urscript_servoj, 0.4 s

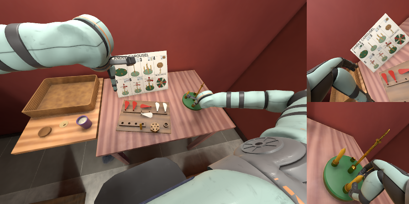R joints 28 88 -56 118 48 -80 149, 411 -465 62, 17 3 -99, 50 -86 6, 5, tips 16 26 90, 15 48 92, 6 38 53. L joints 106 41 -72 110 105 -112 128, 467 -2 335, 0 0 -100, -100 0 0, 81, tips 13 10 103, 18 -89 104, 3 -90 105. Torso joints 248. Camera 129 -29 606, 55 -24 -80, -35 -94 4
servoj([0.4929, 1.5445, -0.9766, 2.0593, 0.8404, -1.3990, 2.5984]) # right
rq_move(241) # right
set_thumb([0.016, 0.026, 0.090]) # right
set_index([0.015, 0.048, 0.092]) # right
set_middle([0.006, 0.038, 0.053]) # right
servoj([1.8527, 0.7145, -1.2525, 1.9254, 1.8374, -1.9515, 2.2389]) # left
rq_move(0) # left
set_thumb([0.013, 0.010, 0.103]) # left
set_index([0.018, -0.089, 0.104]) # left
set_middle([0.003, -0.090, 0.105]) # left
set_torso([0.248])

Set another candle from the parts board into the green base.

servoj([0.4913, 1.5423, -0.9776, 2.0582, 0.8367, -1.3989, 2.5999]) # right
rq_move(209) # right
set_thumb([0.015, 0.019, 0.090]) # right
set_index([0.014, 0.057, 0.091]) # right
set_middle([0.006, 0.037, 0.057]) # right
servoj([1.8533, 0.7153, -1.2524, 1.9269, 1.8381, -1.9518, 2.2398]) # left
